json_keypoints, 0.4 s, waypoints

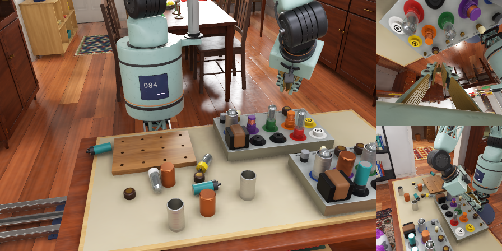R 541 424 169, -60 26 -75, -58 -80 19, 15. Base. Camera 1453 -40 617, -85 12 -52, 16 99 -3
{"arm": {"points": [613.6, 392.8, 259.6, 551.2, 438.4, 166.1, 530.8, 410.3, 172.7]}, "base": [0.0, 0.0, 0.000]}

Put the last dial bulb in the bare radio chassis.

{"arm": {"points": [617.1, 454.8, 256.4, 551.2, 485.8, 160.0, 543.0, 459.0, 161.1]}, "base": [0.0, -0.1, 0.000]}
